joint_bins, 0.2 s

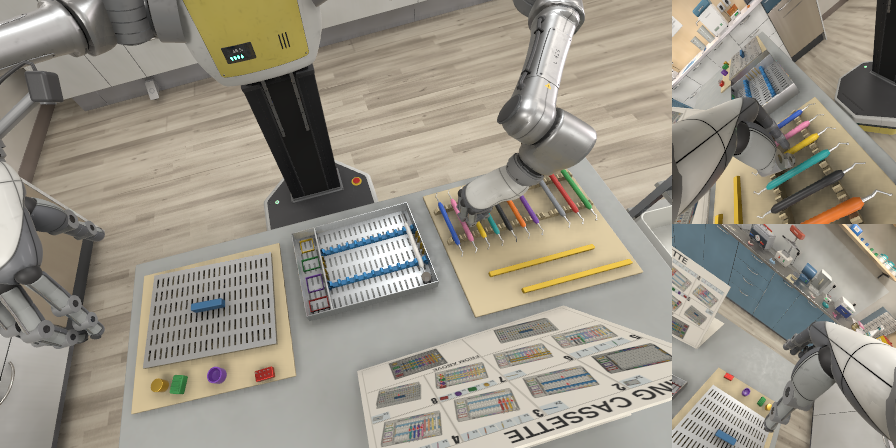R joints 92 64 -59 87 -102 85 -137, 680 -207 395, 0 0 -100, 100 0 0, 104, tips 9 -10 133, 25 112 135, 7 113 135, -11 113 131. L joints 40 75 -46 105 107 -66 -60, 550 370 38, 0 8 -100, -1 100 9, 2, tips 16 -37 134, 17 -63 135, 7 -47 80, -11 -43 71. Torso joints 749. Base. Camera 882 85 721, -50 -2 -87, 21 97 -15

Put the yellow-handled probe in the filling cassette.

128 128 128 128 128 128 128 255 128 128 128 128 128 128 128 128 128 128 128 128 128 126 126 127 126 127 129 0 129 125 128 129 131 128 128 128 128 128 128 128 128 128 128 128
